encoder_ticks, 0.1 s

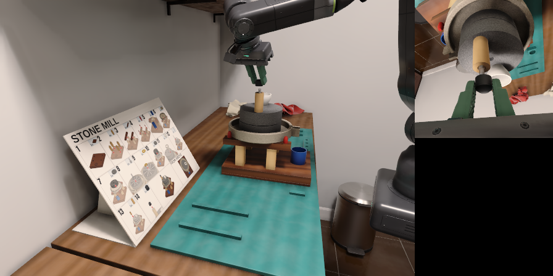R joints -28 30 73 -27 96 -54, 533 73 1135, -6 -55 -84, 99 -10 0, 23. Torso joints 446. Camera 206 862 1258, 52 -78 -35, -84 -55 -2
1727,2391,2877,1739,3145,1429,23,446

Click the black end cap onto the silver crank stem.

1725,2390,2884,1740,3141,1433,0,446
